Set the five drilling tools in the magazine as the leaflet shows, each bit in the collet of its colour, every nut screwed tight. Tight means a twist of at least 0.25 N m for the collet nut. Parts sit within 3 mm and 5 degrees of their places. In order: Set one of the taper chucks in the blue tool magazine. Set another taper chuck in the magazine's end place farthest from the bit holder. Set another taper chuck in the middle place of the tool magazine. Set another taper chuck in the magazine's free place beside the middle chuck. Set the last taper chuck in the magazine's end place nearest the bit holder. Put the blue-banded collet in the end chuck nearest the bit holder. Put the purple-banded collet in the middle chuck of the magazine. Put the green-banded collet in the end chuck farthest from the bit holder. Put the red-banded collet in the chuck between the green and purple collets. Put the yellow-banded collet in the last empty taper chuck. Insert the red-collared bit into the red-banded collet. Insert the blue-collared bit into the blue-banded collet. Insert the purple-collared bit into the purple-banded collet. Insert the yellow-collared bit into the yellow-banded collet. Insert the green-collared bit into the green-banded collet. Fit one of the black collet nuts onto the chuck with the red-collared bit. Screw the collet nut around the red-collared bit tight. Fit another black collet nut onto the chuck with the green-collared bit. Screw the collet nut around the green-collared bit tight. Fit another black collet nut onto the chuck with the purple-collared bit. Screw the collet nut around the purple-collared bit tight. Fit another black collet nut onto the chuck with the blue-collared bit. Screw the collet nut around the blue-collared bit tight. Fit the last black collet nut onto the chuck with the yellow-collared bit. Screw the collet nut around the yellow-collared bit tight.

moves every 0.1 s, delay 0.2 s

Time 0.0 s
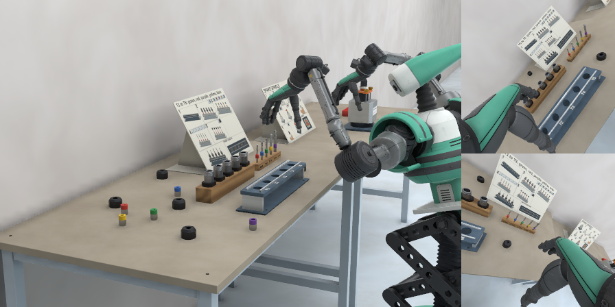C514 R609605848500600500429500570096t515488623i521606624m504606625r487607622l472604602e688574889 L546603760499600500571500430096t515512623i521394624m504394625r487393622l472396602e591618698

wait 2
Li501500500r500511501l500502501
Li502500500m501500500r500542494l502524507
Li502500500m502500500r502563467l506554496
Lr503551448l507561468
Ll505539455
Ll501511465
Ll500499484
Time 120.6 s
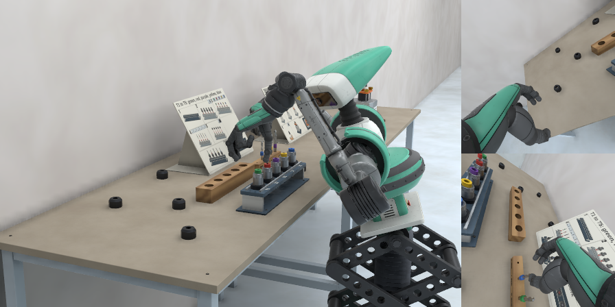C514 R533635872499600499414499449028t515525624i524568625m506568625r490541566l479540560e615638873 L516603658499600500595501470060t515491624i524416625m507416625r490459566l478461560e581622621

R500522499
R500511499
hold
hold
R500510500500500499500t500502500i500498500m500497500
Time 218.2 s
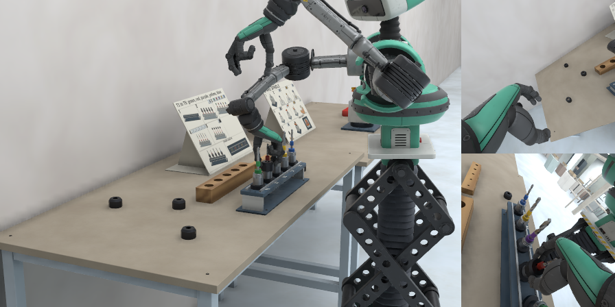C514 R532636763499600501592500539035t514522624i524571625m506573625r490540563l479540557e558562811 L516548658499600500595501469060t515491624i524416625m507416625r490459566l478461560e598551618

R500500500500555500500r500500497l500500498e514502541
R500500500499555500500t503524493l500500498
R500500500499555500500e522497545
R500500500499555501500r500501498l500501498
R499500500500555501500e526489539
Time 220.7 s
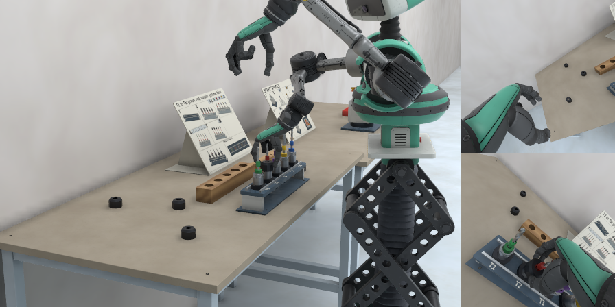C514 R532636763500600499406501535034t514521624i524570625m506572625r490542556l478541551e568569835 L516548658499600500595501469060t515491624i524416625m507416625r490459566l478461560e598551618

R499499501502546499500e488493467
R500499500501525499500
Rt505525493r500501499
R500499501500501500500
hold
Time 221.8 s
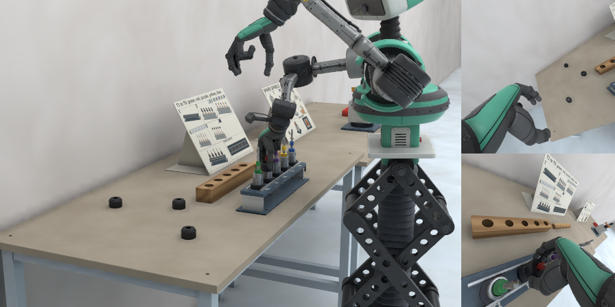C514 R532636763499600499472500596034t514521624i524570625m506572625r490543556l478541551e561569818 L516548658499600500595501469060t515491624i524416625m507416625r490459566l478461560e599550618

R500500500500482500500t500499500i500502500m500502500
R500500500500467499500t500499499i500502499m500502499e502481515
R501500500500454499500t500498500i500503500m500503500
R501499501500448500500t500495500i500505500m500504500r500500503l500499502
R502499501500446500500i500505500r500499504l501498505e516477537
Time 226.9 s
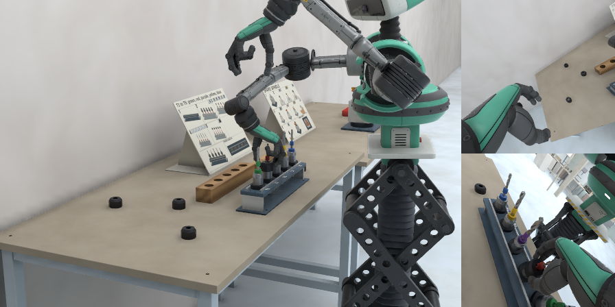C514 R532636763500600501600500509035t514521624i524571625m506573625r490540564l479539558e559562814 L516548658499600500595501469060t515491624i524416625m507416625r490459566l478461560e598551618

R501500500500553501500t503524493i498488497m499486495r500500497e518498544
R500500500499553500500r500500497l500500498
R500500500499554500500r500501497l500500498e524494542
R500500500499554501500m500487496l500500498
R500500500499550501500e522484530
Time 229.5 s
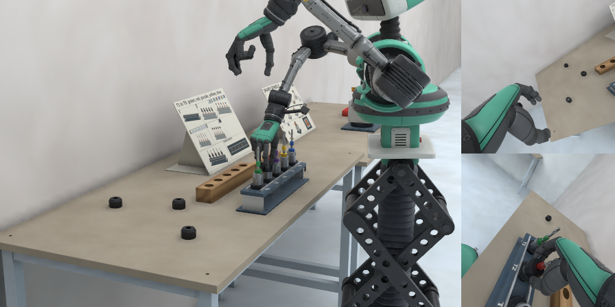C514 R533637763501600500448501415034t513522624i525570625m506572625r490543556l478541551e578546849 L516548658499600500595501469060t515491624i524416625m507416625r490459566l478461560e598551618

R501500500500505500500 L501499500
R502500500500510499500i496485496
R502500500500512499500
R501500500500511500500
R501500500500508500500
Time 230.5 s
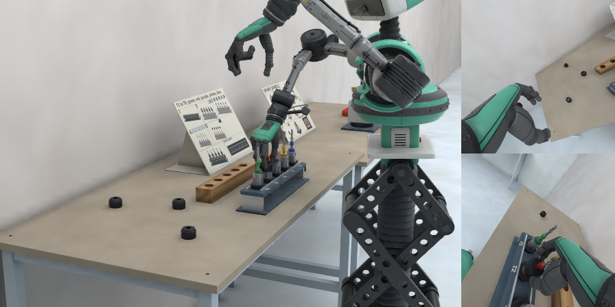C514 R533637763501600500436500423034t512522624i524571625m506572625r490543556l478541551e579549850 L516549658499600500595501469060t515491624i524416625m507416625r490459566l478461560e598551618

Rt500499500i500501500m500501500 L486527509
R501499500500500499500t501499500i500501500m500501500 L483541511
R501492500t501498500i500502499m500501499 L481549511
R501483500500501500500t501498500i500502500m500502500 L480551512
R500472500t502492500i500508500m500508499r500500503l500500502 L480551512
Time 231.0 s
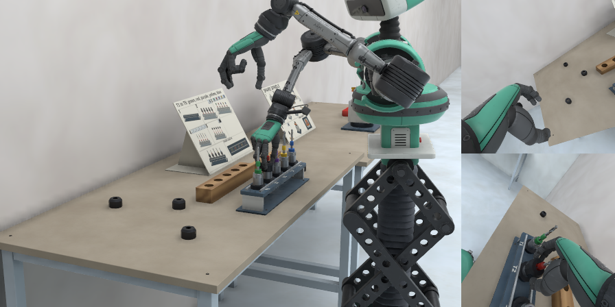C514 R533636763501600500436501423039t511520624i524573626m506574626r490543556l478541551e579549851 L510559662500600500595500469059t515490624i524416625m506416625r490459566l478461560e599551618

R500464500t503490500i500510500m500509500r500499504l500499503e509477503 L480551512
R500460500t502493500i500507500r500498507l501498506e509474500 L479551512
R500459500500501500500t502497500m500502500 L479552512500500500500
R501455505500505500500r500501503l500500503 L479551512
R504454512500509499500r500500502l500500502 L479552512
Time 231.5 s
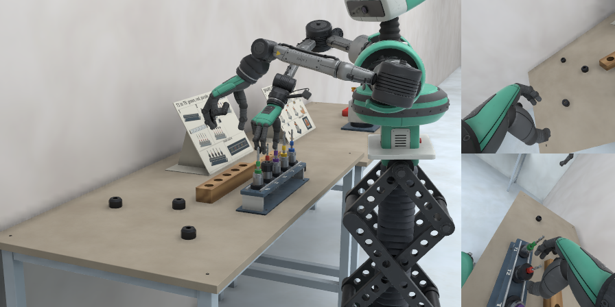C514 R533621763501600500436500423057t514511624i524583625m506583625r490541560l478540554e583540852 L499587668500600500595500469059t515490624i524416625m506416625r490459566l478461560e594553618

R506458524500512499500r500500502l500500502 L480551513499501501500
R509466535500512500500r500499503e539493521 L480551513
R511477543500512500500r500499501 L480551513
R512486548500512499500r500499501 L479551512
R513494550500512499500 L479551512
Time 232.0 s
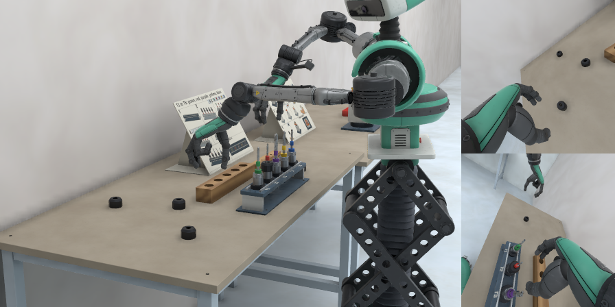C514 R535599772500600499424500435058t515510624i524583625m506583625r490541565l478540559e598533859 L488614675501600500595499468059t515490624i524416625m506416625r490459566l478461560e582561622

R513499551501512499500 L479551512e476522516
R513503551501512499500 L480550512e477522518
R513505551501512499500 L481547511e479522519
R513506551501512500500 L487540508
R513507551501512500500 L492528504
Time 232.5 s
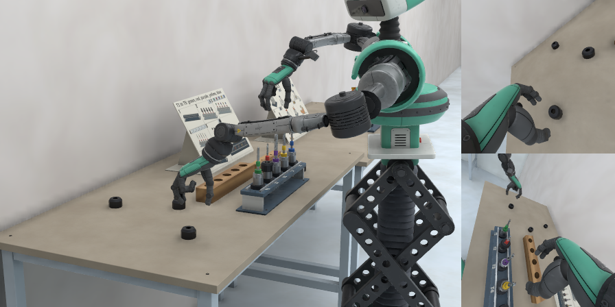C514 R542596799500600499412500453058t515510624i524583625m506583625r490540566l478540559e624546871 L476641682500600500595500468059t515490624i524416625m506416625r490459566l478461560e569573630

R513507551501512499500 L497515501
R514507551501512499500
R513506552501512499500 L500499500500500500500
R513507552501512499500
R513507552501512499500e526522487
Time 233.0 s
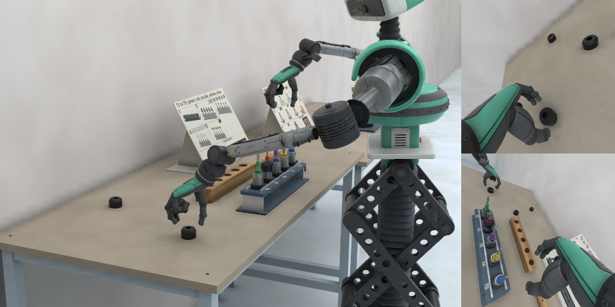C514 R549598825500600499403500474058t515510624i524583625m506583625r490540566l478540559e648564869 L472654684500600500595500469059t515490624i524416625m506416625r490459566l478461560e565579635

R513507551501512500500
R512506549501512500500
R512506546501513499500 L500500500
R510504537501513499500e510507493
R507503526501511500500e505506495
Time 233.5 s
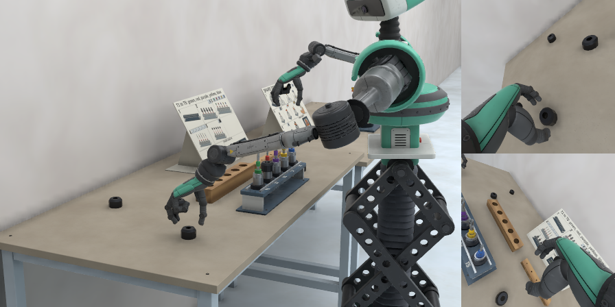C514 R556602852500600499400500496058t515510624i524583625m506583625r490540566l478540559e662575863 L472654684500600500595500469059t515490624i524416625m506416625r490459566l478461560e565579635

R503501513500507500500
hold
hold
hold
L500509501t500497500i499503500m500503500
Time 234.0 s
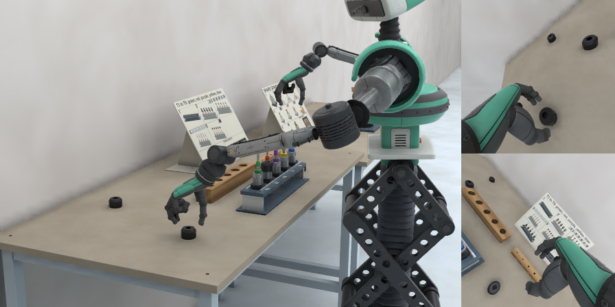C514 R559603864500600499401500512058t515510624i524583625m506583625r490540566l478540559e665577860 L472654684500600500595500469059t515490624i524416625m506416625r490459566l478461560e565579635

L500518501t500495500i499506500m500505500
L500519500t500495500m500505500
L500512500t500495500i500505500m500505500
R500500500 L500506500t500496500i500505500m500505500
Lt500496500m500505500
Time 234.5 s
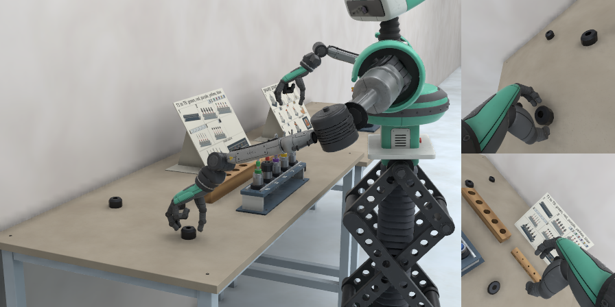C514 R559603864500600499401500512058t515510624i524583625m506583625r490540566l478540559e665577860 L472660685500600500595500469050t515486624i523421625m506421626r490459566l478461560e564581636

Lt500496500i500504500m500505500
Lt500496500i500504500m500506500
Lt500496500i500504500m500501500
Lt500501500i500504500
Lt500494499i500502499m500504498
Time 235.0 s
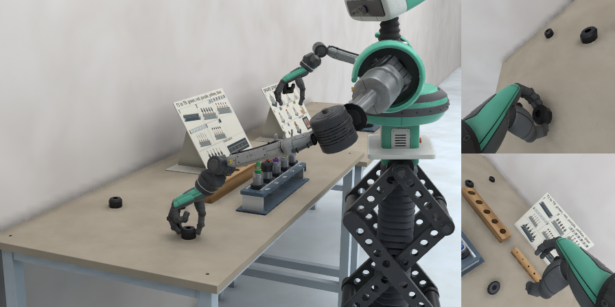C514 R559603864500600499401500511058t515510624i524583625m506583625r490540566l478540559e665577860 L472661685500600500595500469039t515481624i523427625m506427626r490459566l478461560e564582637

Lt501485497i499506499m500509497r500500497l501499498
L500499500t502480496i499507498m499510497
L500495500r500500497l501499497
L501489502500499500500i499508498m500510497r500500497l501500497
L508481511500495500500t501482496
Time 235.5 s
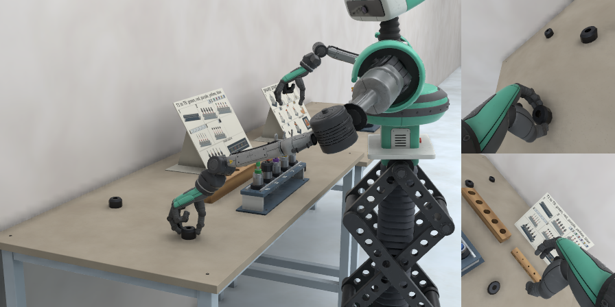C514 R559603864500600499401500511058t515510624i524583625m506583625r490540566l478540559e665577860 L472661685500600500595500469036t515480624i523429625m507429625r490459564l479461559e564582637

L516474521500490500500r500500497l500500498
L522471528500487500500t501479495i499509498m499511497r500500497l500500498
L525470532500487500500t501477494i499511498m499512496l500500498
L527470534500487500500t501474493i499512498m499514496r500499497l500499498
L527470535500487500500l500499498
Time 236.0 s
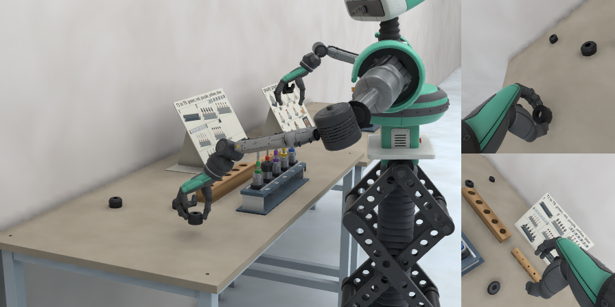C514 R559603864500600499401500512058t515510624i524583625m506583625r490540566l478540559e665577860 L478651692500600500598500481036t515479624i523429625m506429625r490460560l479460554e566580634

L527471535500487499500e489500509
L527470535499486499500i499511497r500499499l500499499
L527470536499486499500
L528470536500487499500
L528470535500487499500r499499499
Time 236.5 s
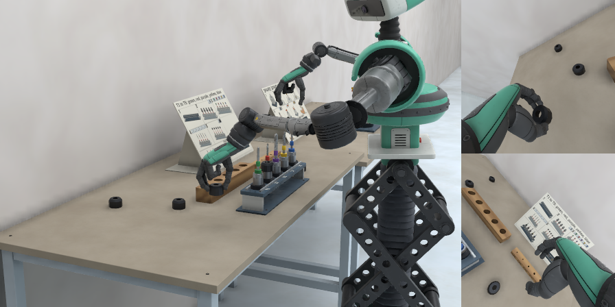C514 R559603864500600499401500511058t515510624i524583625m506583625r490540566l478540559e665577860 L493635709499600500600501506035t515479624i524430625m506429626r490459557l478459552e563580637

L527470535500487500500
L527470536499487499500e473506537
L527470535499487499500e472501543
L525473533500489499500e472483537
L522476529500490499500e471457530
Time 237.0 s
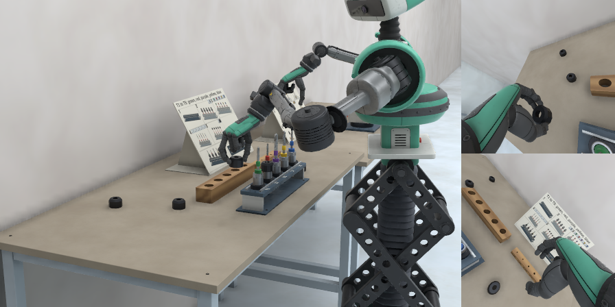C514 R559603864500600499401500512058t515510624i524583625m506583625r490540566l478540559e665577860 L508619727499600501595500530035t515479624i524430625m506429626r490457556l478458551e551584651

L521481526500490499500e473444530
L522490527500488499500e478448536
L521502526499489499500e485461539
L513517516499493499500e492475524
L505528505e497485510
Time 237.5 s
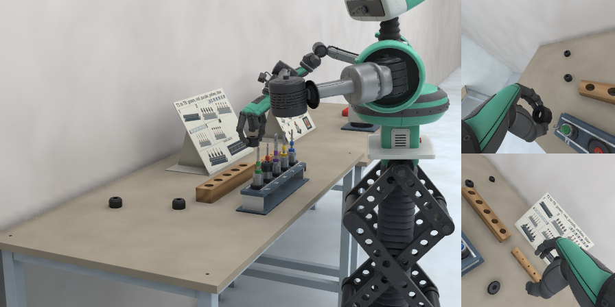C514 R559603864500600499401500512058t515510624i524583625m506583625r490540566l478540559e665577860 L521609743499600501587500549035t515479624i524430625m506429626r490457556l478458551e538565669

L501534499e499492506
L500530499e499492506
L500523499e499497505
L500514500e499501501
L500506500
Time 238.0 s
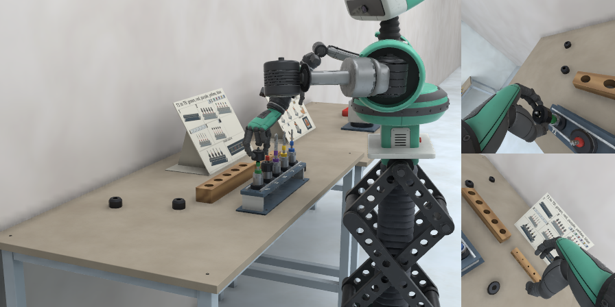C514 R559603864500600500401500511058t515510624i524583625m506583625r490540566l478540559e665576860 L524623747500600500584500554035t515479624i524430625m506429626r490457556l478458551e536557678

hold
hold
hold
hold
L500502500
L500504500
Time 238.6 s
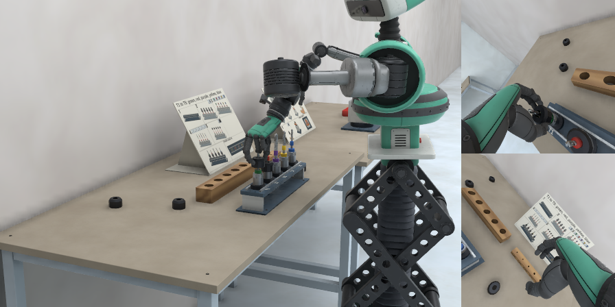C514 R559603864500600499401500512058t515510624i524583625m506583625r490540566l478540559e665577860 L524627746500600500584500554035t515479624i524430625m506429626r490457556l478458551e535557679

L501505500
L501505500
L500505500
L500505500
L501505500
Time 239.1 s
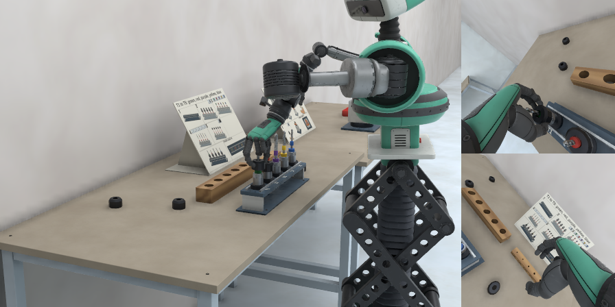C514 R559603864500600499401500512058t515510624i524583625m506583625r490540566l478540559e665577860 L524630747500600500584500554035t515479624i524430625m506429626r490457556l478458551e535558679

L501505500
L500505499
L500505499
L500505500
L500503500
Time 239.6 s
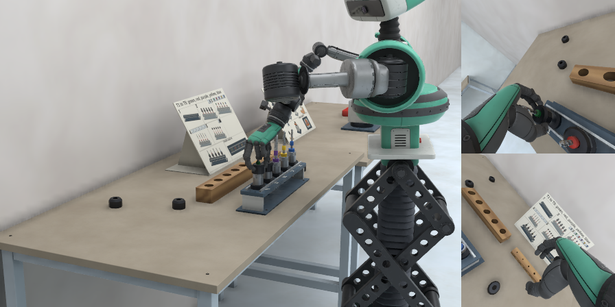C514 R559603864500600499401500511058t515510624i524583625m506583625r490540566l478540559e665577860 L524633747500600500584500554035t515479624i524430625m506429626r490457556l478458551e535560679

L500501500
hold
hold
L500500500500523500500
L500500500500546500500e507482467
L501500500501555500500
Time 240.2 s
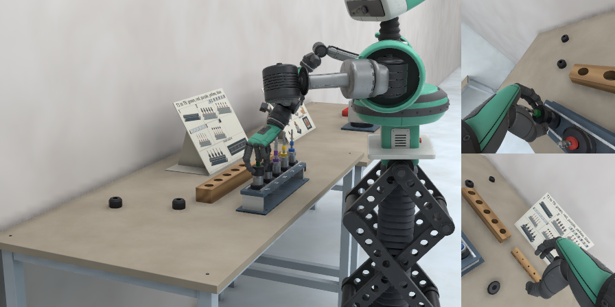C514 R559603864500600499401500512058t515510624i524583625m506583625r490540566l478540559e665577860 L524634747500600500584500554035t515479624i524430625m506429626r490457556l478458551e535561680

L501500500501555500500e516483454
L501500500501556500500
L502500500501556500500e521487460
L502500500501554500500
Re501500500 L502500500501551499500e511476488
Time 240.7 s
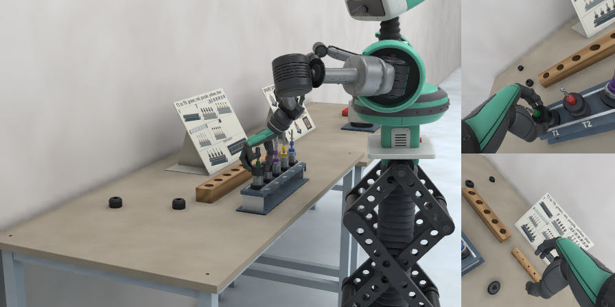C514 R559603864500600499401500511058t515510624i524583625m506583625r490540566l478540559e665577860 L524634747500600499597500475035t515479624i524430625m506429626r490457556l478458551e542552659

L502499500501539499500
L501499500502525500500
L501499501501518500500e499474513
L501499500501517500500e497473522
L500499500500516500500e498481516
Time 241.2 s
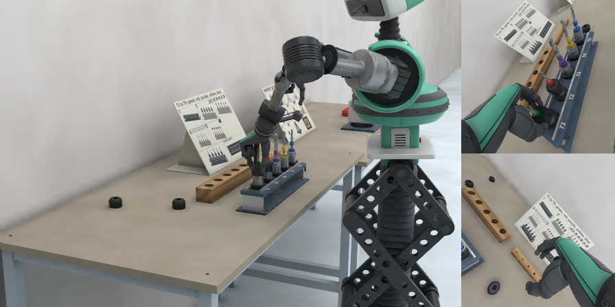C514 R559603864500600499401500512058t515510624i524583625m506583625r490540566l478540559e665577860 L525634747500600500541500409035t515479624i524430625m505429626r490457556l478458551e547542654

L499499501500515501500i498512497m501513496
L500499501500518501500
Re500500500 L501500500500525500500e501549475
L501500499500531499500e500555482
L500500498500535499500
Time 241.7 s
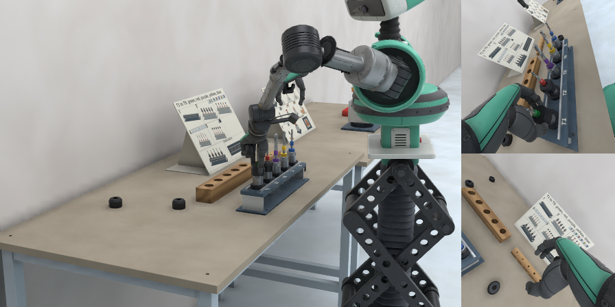C514 R559603864500600499401500511058t515510624i524583625m506583625r490540566l478540559e665577860 L525634747499600499512500401035t515479624i523431625m506429626r490457556l478458551e546539656

L500501498500542500500
L500501498500550500500
L500500498500554500500
L500500498500555500500e482509544
L500501499499556500500
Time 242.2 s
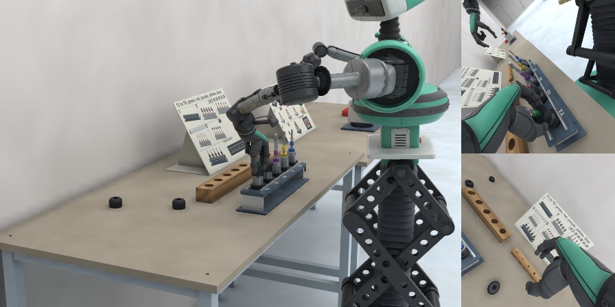C514 R559603864500600499401500512058t515510624i524583625m506583625r490540566l478540559e665577860 L525634747500600500443500418035t515479624i523430625m506429626r490457556l478458551e542559657

L500500499499556500500e487502549
L500500499499555500500e491498546
L499500499499555500500e494493544
L499500499500555501500
L499500500500555501500e499491532
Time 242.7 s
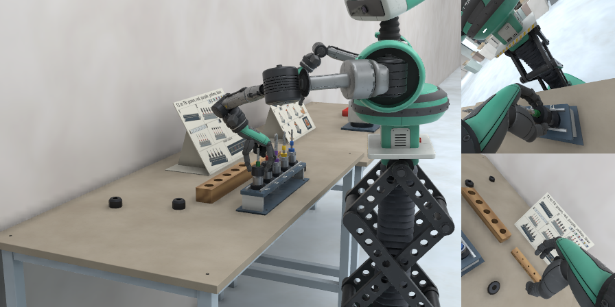C514 R559603864500600499401500512058t515510624i524583625m506583625r490540566l478540559e665577860 L525634746500600501400500506035t515479624i523430625m506429626r490457556l478458551e535562681

L499500500499555501500
L499500500499553501500e501488519
L499500500500535501500
L500500500500514501500
hold
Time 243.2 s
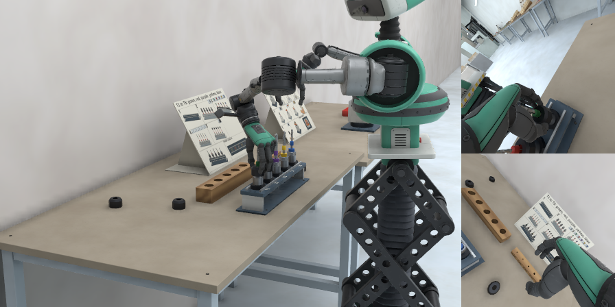C514 R559603864500600499401500511058t515510624i524583625m506583625r490540566l478540559e665576860 L524634746501600500443500582035t515479624i523430625m507429626r490457556l478458551e535557696

hold
Lt500479495i499509498m500510497
L500500500500498500500t500492499i499504499m500504499
L499500500500491500500t500501500i500499500m500499500
L500500500500482500500t500501500i500499500m500499500
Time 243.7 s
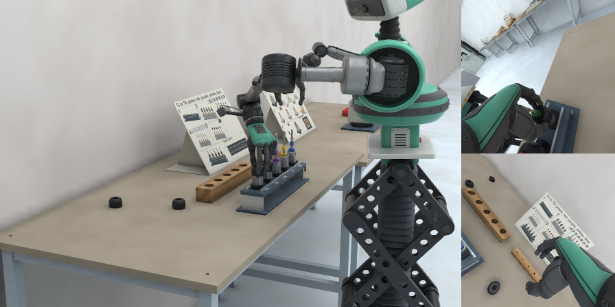C514 R559603864500600499401500511058t515510624i524583625m506583625r490540566l478540559e665576860 L524634746500600500462500593035t515479624i524430625m507429626r490457556l478458551e535556697

L500500499500467500500t501502500i500498500m500499500e499506492
L500500500500453500500t501502500i500498500m500499500
L500500500500447500500t501504500i500495500m500495500r500500501l500500501e500508477
L500500499500446500500i500495500m500494499r500500503
L500500499500446500500t500502500r500501503l501502505e503503464
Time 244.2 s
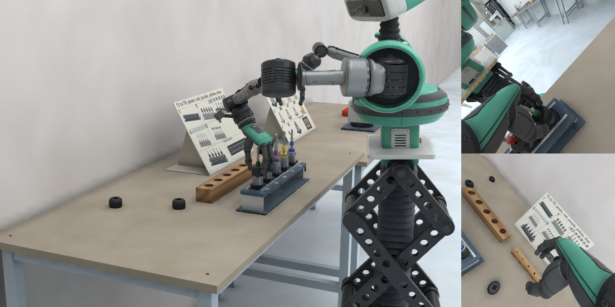C514 R559603864500600499401500512058t515510624i524583625m506583625r490540566l478540559e665577860 L524634746500600500418500558041t515482624i524427625m507426626r490457556l478458551e535559693

L501500499500446500500m500499499r500502506l501501503
L500499500501446500500r500501504e508498455
L500499500501446500500t500499500r500500504l501502503
L501499500501445500500r500500502l501502503e515494452
L501499500501445501500r500500502
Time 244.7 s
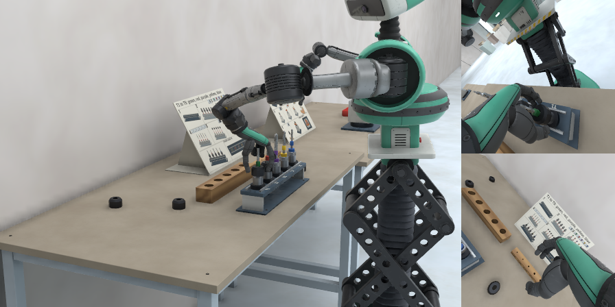C514 R559603864500600499401500511058t515510624i524583625m506583625r490540566l478540559e665576860 L524634746500600499407500463049t515485624i524422625m507421625r490459562l478460555e536560674

L500499500501446501500r500500502l500500502e519487460
L500498501501448500500r500500502
L501499501502459500500e512478482
Re499501500 L502499502502470501500
Re500502500 L500499501501476501500e502471503
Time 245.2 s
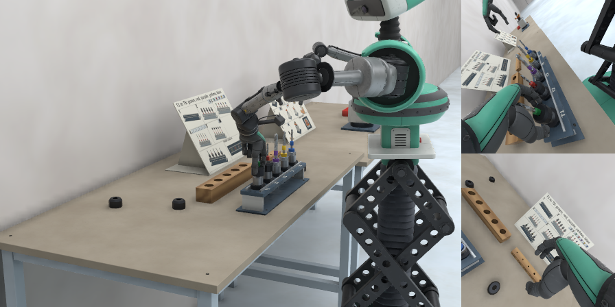C514 R559603864500600499401500511058t515510624i524583625m506583625r490540566l478540559e665577860 L524634746501600499479499402048t515484624i524422625m507422625r490459566l479462559e545555653

L501500501500477500500
L500498500500478500500e501474508
L502499500500478499500e502496498
L502500500500478499500e503517488
L500500500500478500500e503527484
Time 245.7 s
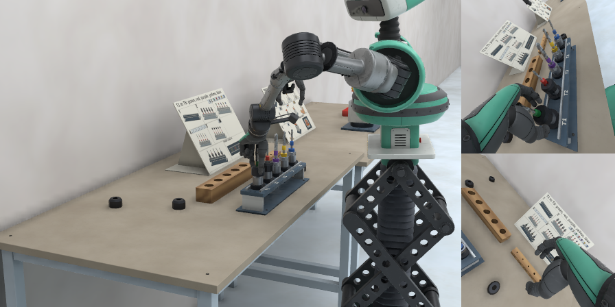C514 R559603864500600499401500512058t515510624i524583625m506583625r490540566l478540559e665577860 L524634747500600500519500402048t515484624i524422625m507422625r490459566l479462559e546540655

Re499502500 L499501499500478500500e504531486
L499501500499471500500e503538489
L499499500499458501500
L499500499499449501500
L499499501500446501500e481517532
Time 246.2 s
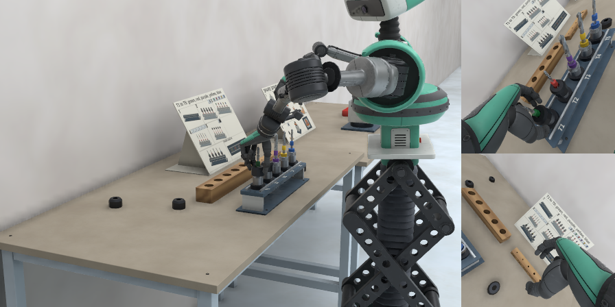C514 R559603864500600499401500511058t515510624i524583625m506583625r490540566l478540559e665577860 L525635747501600499566499425048t515484624i524422625m507422625r490459566l479462559e548554648

L499501501500446500500
L499501501499446500500e479512548
L500501501498446500500e482511551
L501500500498446500500e487513549
L502500500498446499500e490503547
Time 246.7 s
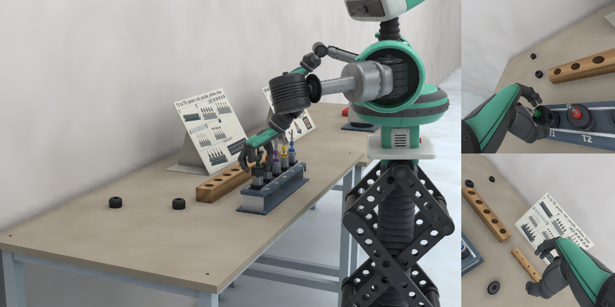C514 R559603864500600499401500512058t515510624i524583625m506583625r490540566l478540559e665577860 L524634747500600502600499504048t515484624i524422625m507422625r490459566l479462559e540565664

L501501500498446499500e492488546
L500499501499458500500e495482535
L500499501499479500500
L501500500
L501500499
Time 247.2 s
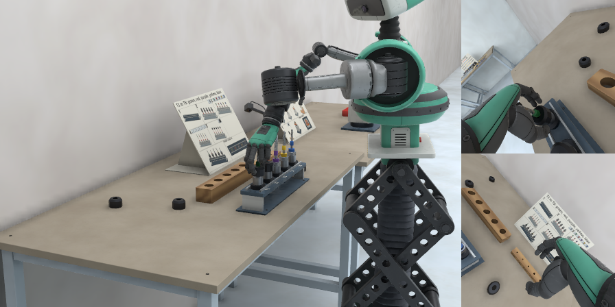C514 R559603864500600499401500511058t515510624i524583625m506583625r490540566l478540559e665577860 L524634747499600501553500585048t515484624i524422625m507422625r490459566l479462559e535564686

hold
hold
Lt500497500i500503500m500502500e499494502
L501499500t500495500i500505500m500505500
L501499500500501500500i500505500e499491503
